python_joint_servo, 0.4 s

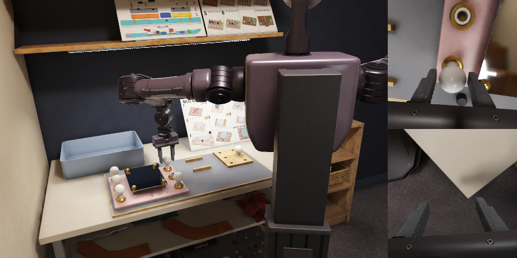R joints 102 46 -117 105 -70 3 65, 462 -217 921, 0 0 -100, 99 -14 0, 69. L joints 44 87 -65 97 -69 -5 132, 367 492 859, 0 0 -100, -55 84 0, 46. Torso joints 765. Base. Camera -868 169 1459, 93 14 -34, 14 -99 -4
right.servo_j([1.776, 0.803, -2.040, 1.825, -1.223, 0.059, 1.142])
right.gripper.move(0.069)
left.servo_j([0.761, 1.520, -1.132, 1.689, -1.206, -0.081, 2.296])
left.gripper.move(0.046)
torso.move(0.765)
base.move(0.000, 0.000, 0.000)

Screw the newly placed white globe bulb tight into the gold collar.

left.servo_j([0.758, 1.524, -1.132, 1.695, -1.199, -0.081, 2.299])
left.gripper.move(0.039)
